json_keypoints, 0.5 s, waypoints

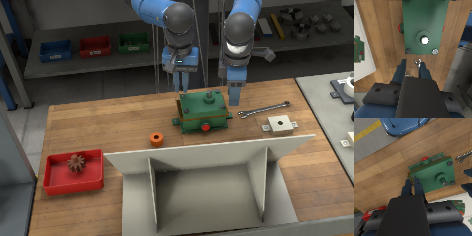R 478 -45 113, 0 -1 -100, 12 99 0, 12. L 517 102 101, 0 0 -100, -100 8 0, 36. Base. Camera 1353 -45 839, -72 -1 -70, 2 100 -4
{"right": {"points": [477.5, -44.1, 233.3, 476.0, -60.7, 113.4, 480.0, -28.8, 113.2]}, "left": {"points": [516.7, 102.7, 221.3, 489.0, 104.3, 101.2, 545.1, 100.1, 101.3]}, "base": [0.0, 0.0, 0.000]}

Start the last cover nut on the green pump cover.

{"right": {"points": [475.7, -41.0, 233.8, 474.6, -51.2, 113.8, 477.0, -31.4, 113.8]}, "left": {"points": [505.8, 124.2, 208.6, 488.3, 102.5, 88.6, 524.6, 145.6, 88.7]}, "base": [0.0, -0.2, 0.000]}
